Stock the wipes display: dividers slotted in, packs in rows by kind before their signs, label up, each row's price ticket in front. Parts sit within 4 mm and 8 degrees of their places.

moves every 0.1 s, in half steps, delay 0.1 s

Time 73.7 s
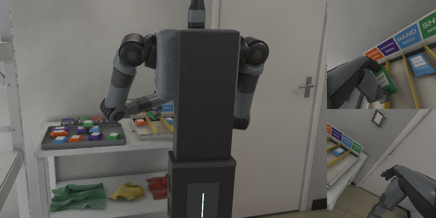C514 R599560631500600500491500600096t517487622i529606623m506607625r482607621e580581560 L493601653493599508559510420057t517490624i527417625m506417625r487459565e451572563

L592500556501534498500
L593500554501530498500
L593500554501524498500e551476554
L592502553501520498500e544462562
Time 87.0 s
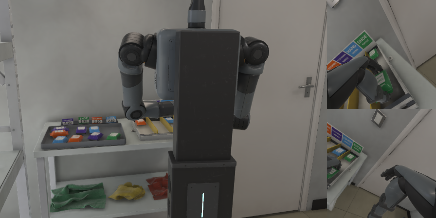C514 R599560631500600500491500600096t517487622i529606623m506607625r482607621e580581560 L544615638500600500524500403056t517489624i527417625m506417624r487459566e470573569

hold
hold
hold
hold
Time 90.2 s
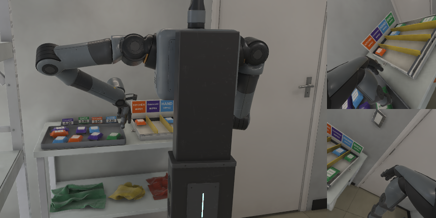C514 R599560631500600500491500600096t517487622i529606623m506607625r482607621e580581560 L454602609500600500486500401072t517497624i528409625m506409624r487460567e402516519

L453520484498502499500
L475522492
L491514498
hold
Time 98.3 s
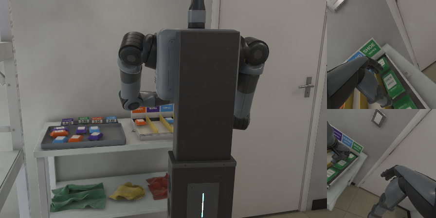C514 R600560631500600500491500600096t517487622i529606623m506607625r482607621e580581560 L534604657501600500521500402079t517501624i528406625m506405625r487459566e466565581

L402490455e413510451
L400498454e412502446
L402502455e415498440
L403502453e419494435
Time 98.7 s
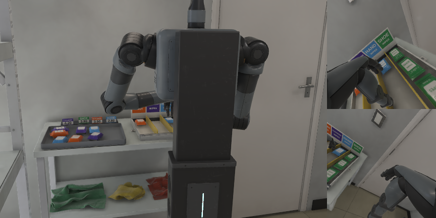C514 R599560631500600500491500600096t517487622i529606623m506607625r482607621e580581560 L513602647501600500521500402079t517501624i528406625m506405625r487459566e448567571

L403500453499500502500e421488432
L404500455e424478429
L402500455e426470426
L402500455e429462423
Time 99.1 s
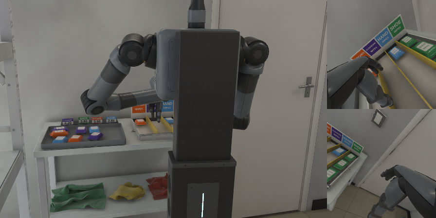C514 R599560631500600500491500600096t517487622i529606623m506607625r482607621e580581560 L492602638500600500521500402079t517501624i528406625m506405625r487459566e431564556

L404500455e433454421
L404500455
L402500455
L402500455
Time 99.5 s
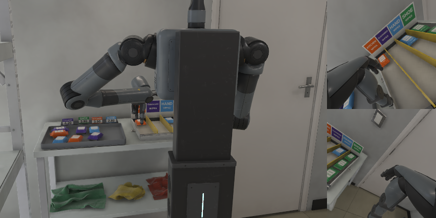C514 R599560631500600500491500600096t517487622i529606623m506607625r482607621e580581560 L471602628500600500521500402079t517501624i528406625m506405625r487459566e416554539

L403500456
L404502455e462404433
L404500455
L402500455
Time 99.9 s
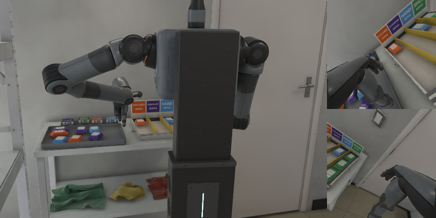C514 R599560631500600500491500600096t517487622i529606623m506607625r482607621e580581560 L450602618500600500521500402079t517501624i528406625m506405625r487459566e406536522

L403500456
L404500455
L404500455
L404502455
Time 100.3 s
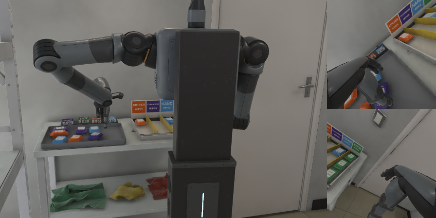C514 R599560631500600500491500600096t517487622i529606623m506607625r482607621e580581559 L429602609500600500521500402079t517501624i528406625m506405625r487459566e404515511

Re500502500 L404502455e517472446
Re500502500 L404502455e520490446
L413508460e519504453
L430514468e515514468
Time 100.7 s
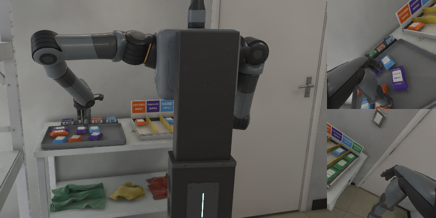C514 R599560631500600500491500600096t517487622i529606623m506607625r482607621e580581560 L406603598500600500522500402079t517501624i528406625m506405625r487459566e408509498

L455520479e507514485
L477522490e501516498
L493516496e500510500
Le500504500
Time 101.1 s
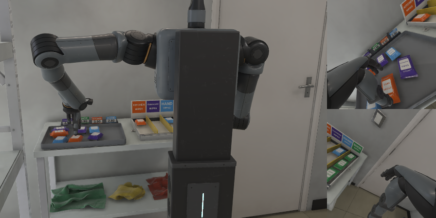C514 R599560631500600500491500600096t517487622i529606623m506607625r482607621e580581560 L400607596500600500522500402079t517501624i528406625m506405625r487459566e409511496

hold
hold
hold
L498504499500506500500t500502500i500497500m500498500
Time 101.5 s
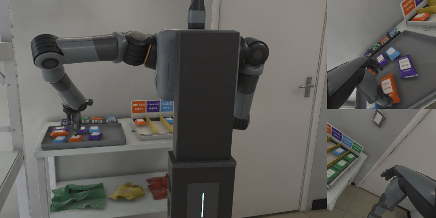C514 R599560631500600500491500600096t517487622i529606623m506607625r482607621e580581560 L400607595500600500522500402079t517501624i528406625m506405625r487459566e409511496

L497508497500514500500
L498512496500520500500t500502500m500498500
L498512496501526498500
L498514496500526497500
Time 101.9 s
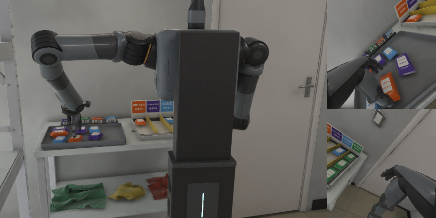C514 R599560631500600500491500600096t517487622i529606623m506607625r482607621e580581560 L400609595500600500510500401084t517503624i528403625m506403625r487459566e408508499

L498516496498524499500
L498524496500514500500
L500532497
L500530500
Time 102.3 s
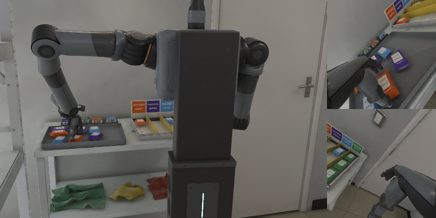C514 R599560631500600500491500600096t517487622i529606623m506607625r482607621e580581560 L399614594501600500496500400084t517503624i528403625m506403625r487459566e405506505

L500522500
L502512501
hold
L500500500
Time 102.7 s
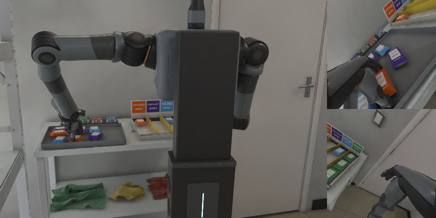C514 R599560631500600500491500600096t517487622i529606623m506607625r482607621e580581560 L399618594501600500497500400084t517503624i528403625m506403625r487459566e405509505

hold
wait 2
Lt500495500i500505500m500505500
L497502500t500489500i499511500m500511500
Lt500489500i499511500m500512500
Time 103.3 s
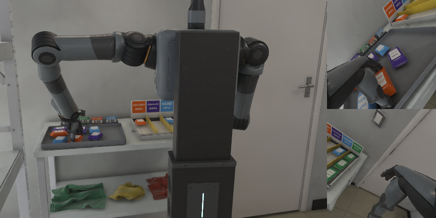C514 R599560631500600500491500600096t517487622i529606623m506607625r482607621e580581560 L399618594501600500497500400082t517503624i528404625m506404625r487459566e405509505

Lt500499500i500500499m500501500
Lt500495500i500502500m500502499r500500498
Lt500495500i500503500m500502499r500500497
hold
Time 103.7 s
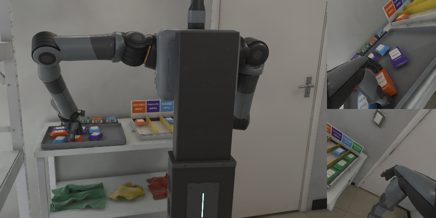C514 R599560631500600500491500600096t517487622i529606623m506607625r482607621e580581560 L399618594501600500497500400068t517495624i527411624m506412625r487459566e405509506

L500496500t500496500m500503500r500500497
L500480500t500495500i500503500m500503500r500500497
L502464501
L510458503i500503500m500503500r500499498
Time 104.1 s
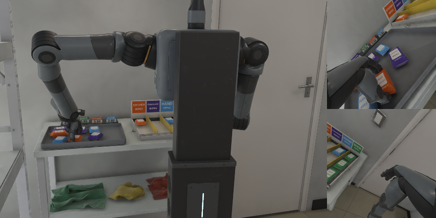C514 R599560631500600500491500600096t517487622i529606623m506607625r482607621e580581560 L399615594501600500497500400059t517491624i527415625m506415624r487459561e405505506

L518458507t500496500i500503500m500503500
L521458510500498500500m500503500e509494474
L523462510e514518456
L555470516500498500500t500497500e519562448
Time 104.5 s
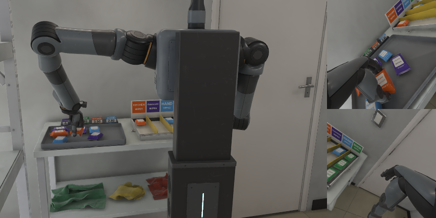C514 R599560631500600500491500600096t517487622i529606623m506607625r482607621e580581560 L401607596500600501498501400057t516489624i527416625m506417624r487458560e406502503

L584480528499494502500t500498500r500501501e521594457
L602488538499490502500m500501500r500501502e517598480
L607494542500490500500t501499500i500501500r500501503e513592503
L607500542500488500500e511592520
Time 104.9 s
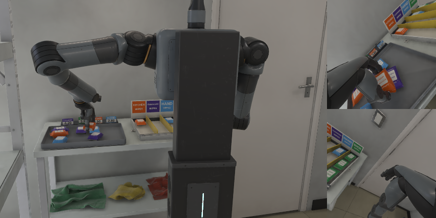C514 R599560631500600500491500600096t517487622i529606623m506607625r482607621e580581560 L420603602500600500503500400056t516490624i527417625m506417624r487459561e411523495

L605500540500488500500r500500502
L604500539500490500500t500499500
L604500539500490500500r500500502
L604500539501488498500
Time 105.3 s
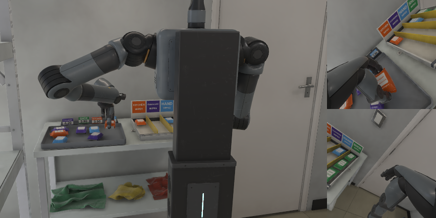C514 R599560631500600500491500600096t517487622i529606623m506607625r482607621e580581560 L440603610500600500510500401057t517491624i527417625m506417624r487459564e413538502

L605500540501488498500
L605500540500490500500t500497500
L604500539500492500500r500500499
L595504534500494500500
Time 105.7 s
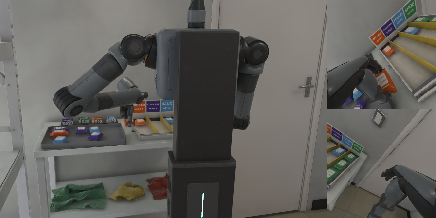C514 R599560631500600500491500600096t517487622i529606623m506607625r482607621e580581560 L466603619500600500520500402058t517491624i527417625m506417624r487459565e423561521

L581506528500496500500
L557512520
L532516512t500498500e518514526
L515512505e505504512
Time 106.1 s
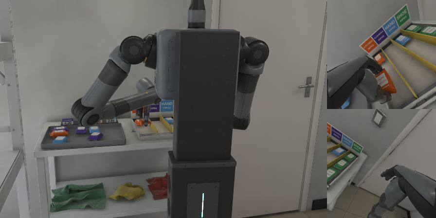C514 R600560631500600500491500600096t517487622i529606623m506607625r482607621e580581560 L481604624499600500522500402058t517491624i527417625m506417624r487459564e430569530

hold
Lr500500501
L498500499
hold
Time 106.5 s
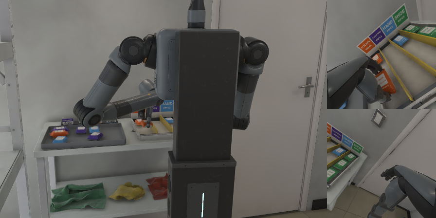C514 R599560631500600500491500600096t517487622i529606623m506607625r482607621e580581560 L482606625500600500522500402058t517491624i527417625m506417624r487459564e431569531

L500500500500498500500
hold
hold
L500516494
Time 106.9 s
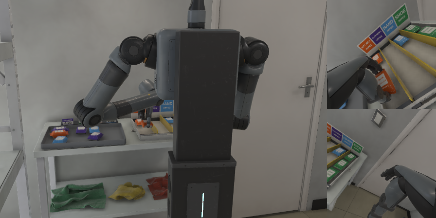C514 R599560631500600500491500600096t517487622i529606623m506607625r482607621e580581560 L482606625500600500523500403058t517491624i527417625m506417624r487459565e431569531

L499534492501498498500
L501540493
L501536496
L500530497
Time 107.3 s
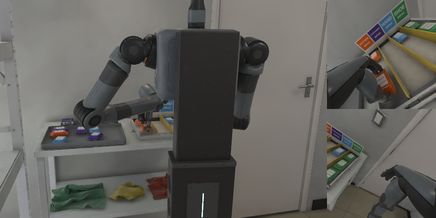C514 R599560631500600500491500600096t517487622i529606623m506607625r482607621e580581560 L482611624500600500524500403058t517491624i527417625m506417624r487459565e431570529

L500524500
L500512500
hold
hold
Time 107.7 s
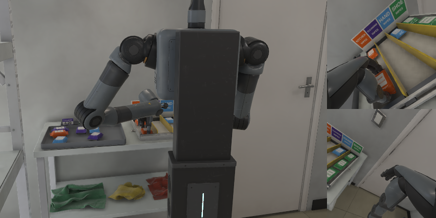C514 R599560631500600500491500600096t517487622i529606623m506607625r482607621e580581560 L482617624500600500524500403058t517491624i527417625m506417624r487459565e432570527

L500500500
hold
hold
hold
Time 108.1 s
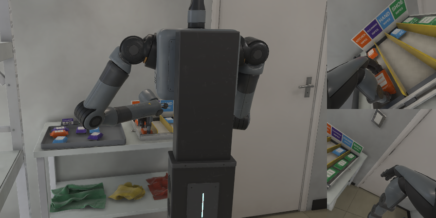C514 R599560631500600500491500600096t517487622i529606623m506607625r482607621e580581560 L482617624500600500524500403058t517491624i527417625m506417624r487459565e432570527

L500500500t500499500i500499500m500499500r500500501
L499502502t500502500i500497500m500497500
Lt500505500i501494500m500494500r500500501
Lt500505500m500494500r500500501
Lt500504500i500496500m500494500
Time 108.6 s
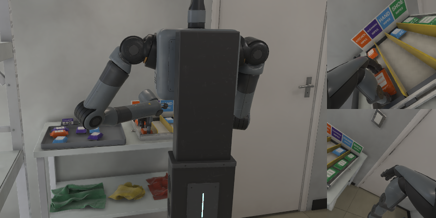C514 R599560631500600500491500600096t517487622i529606623m506607625r482607621e580581560 L482617624500600500524500403068t517496624i527411625m506412624r487459566e432570528

L500498500
L500484500i500499500m500497500
L497464500m500500501
L486444501m500501500e483488507
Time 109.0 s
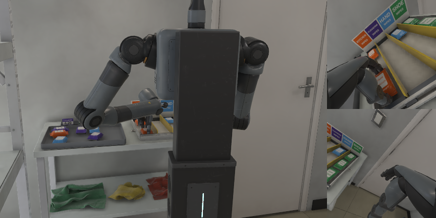C514 R599560631500600500491500600096t517487622i529606623m506607625r482607621e580581560 L482615624501600500524500403073t517498624i528409625m506408624r487459566e432570528

L469436502t500499500e475482505
L439450506500498500500e465472491
L411474508e457462476
L397488509e457456471
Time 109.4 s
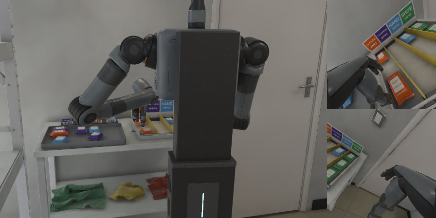C514 R600560631500600500491500600096t517487622i529606623m506607625r482607621e580581560 L473603625500600500524500403072t517497624i528409625m506409624r487459566e427566528

L396496508e461456469
L396498508e465454473
L397498509499498502500
L396498511
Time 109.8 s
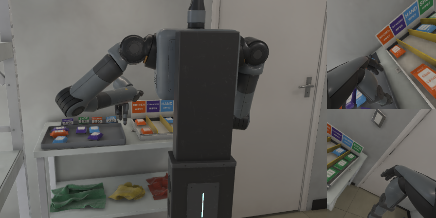C514 R599560631500600500491500600096t517487622i529606623m506607625r482607621e580581560 L450602627501600500525500403072t517497624i528409625m506409624r487459566e418557521

L394498509
L396498508
L400500509
L411506508
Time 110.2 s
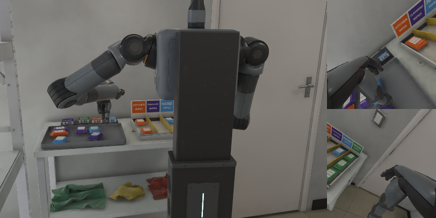C514 R599560631500600500491500600096t517487622i529606623m506607625r482607621e580581560 L427602629500600500525500403072t517497624i528409625m506409624r487459566e413548517

L425514507
L452520504e495490503
L477520502e499498502
L494514500e502504501
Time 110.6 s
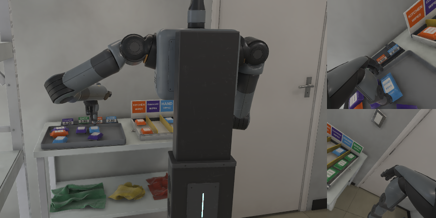C514 R599560631500600500491500600096t517487622i529606623m506607625r482607621e580581560 L414606630500600500525500403072t517497624i528409625m506409624r487459566e410544518

hold
hold
hold
hold
L499516502t500506500i501494500m500494500
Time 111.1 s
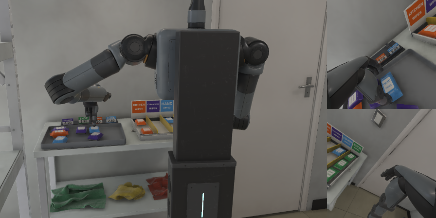C514 R599560631500600500491500600096t517487622i529606623m506607625r482607621e580581560 L414607630500600500525500403072t517497624i528409625m506409624r487459566e411545518

L500534503501498498500
L502540504
L502538501m500498500
L500532500
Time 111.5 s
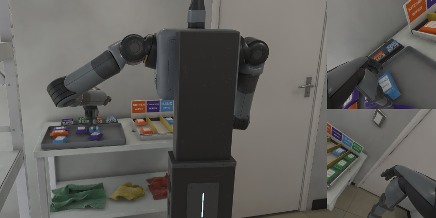C514 R599560631500600500491500600096t517487622i529606623m506607625r482607621e580581560 L414612631501600500526500403083t516503624i528404625m506404625r487459566e412548518

L500524500
L500512500
L501504498
hold
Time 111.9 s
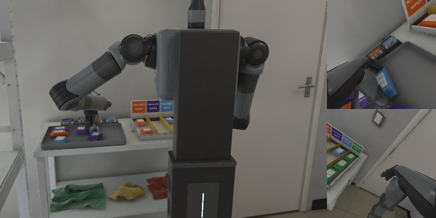C514 R599560631500600500491500600096t517487622i529606623m506607625r482607621e580581560 L414618631501600500526500403084t516503624i528404625m506403625r487459566e414551519

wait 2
L500500500t500495500i499505500m500506500
L500502500t500490500i499511500m500511500
Lt500489500i499512500m500512500
Lt500499500i500501500m500501500
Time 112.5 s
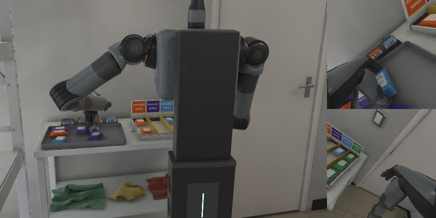C514 R599560631500600500491500600096t517487622i529606623m506607625r482607621e580581560 L414618631501600500526500403070t517497624i527411625m506411625r487459566e414551519

Lt500495500i500502500m500502500r500500498
Lt500495500i500502500m500502500r500500497
Lm500504500
L500496500t500496500r500500497
L500482500t500496500i500503500m500504500r500500497
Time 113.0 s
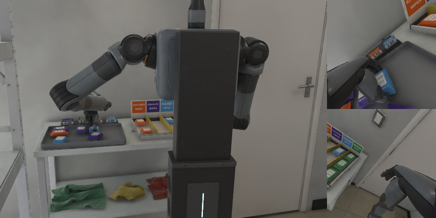C514 R599560631500600500491500600096t517487622i529606623m506607625r482607621e580581560 L414618631501600500526500403062t517492624i527414625m506414625r487459564e414551519

L502462501t500496500
L513440500t500496500r500499498
L531428501t501495500i500503500m500503500r500499498
L565444501
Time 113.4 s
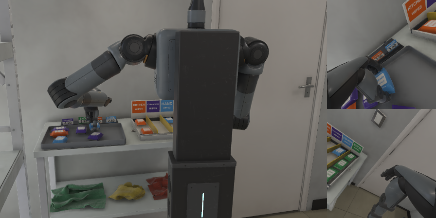C514 R599560631500600500491500600096t517487622i529606623m506607625r482607621e580581560 L415610631501600501526500403058t516491624i527416625m506416625r487459561e412548518

L594468504e505512515
L608486506498502499500t500497500e513528525
L610496507t500498500r500500501e521538528
L610500505500502500500t500499500r500501502e525542532
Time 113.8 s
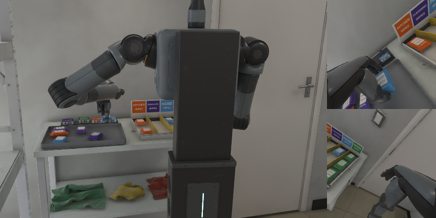C514 R599560631500600500491500600096t517487622i529606623m506607625r482607621e580581560 L432602632501600500526500403056t517489624i527417625m506417625r487458559e413550520

L610500505r500501503
L611500503500502500500i500501500r500501503
L611500503t500499500
L610500505r500500502
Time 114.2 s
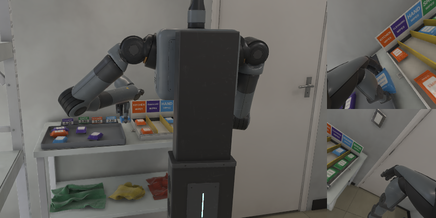C514 R599560631500600500491500600096t517487622i529606623m506607625r482607621e580581560 L459602633500600500525500403057t517490624i527417625m506417625r487460563e422562530

L610500505498502499500
L610500505e548536555
L610500505r500500501e552532556
L610500505m500501500e559530554
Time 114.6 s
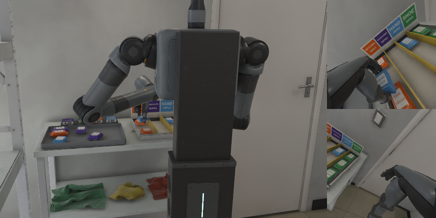C514 R599560631500600500491500600096t517487622i529606623m506607625r482607621e580581560 L480602633501600500524500403057t517491624i527417625m506417625r487459564e430568539

L610500505500502500500
L610500505
L607500505
L597502504
